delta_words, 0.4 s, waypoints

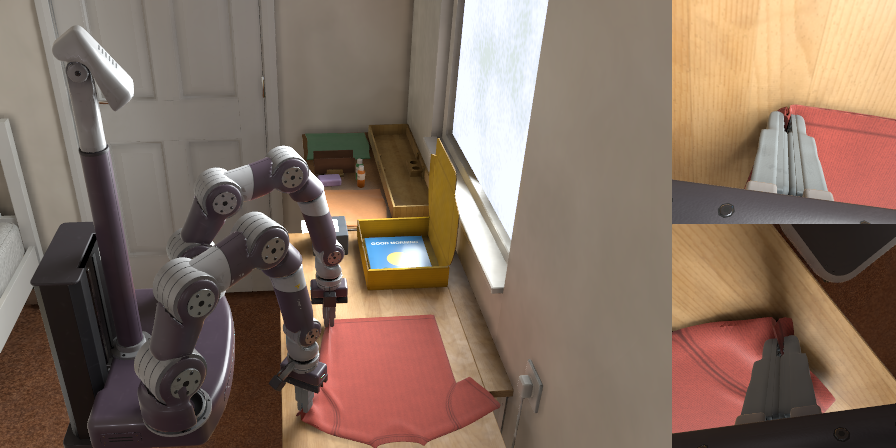R -69 1173 1156, 1 100 1, -89 0 45, 4. L -17 1189 1477, 0 100 0, 100 0 7, 4. Base. Camera 1209, 0 51 86, 100 0 0

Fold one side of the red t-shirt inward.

R right 21 up 34 away 1 ccw 5 close 4 L right 7 up 12 away 1 tipleft 1 close 1 B500500500
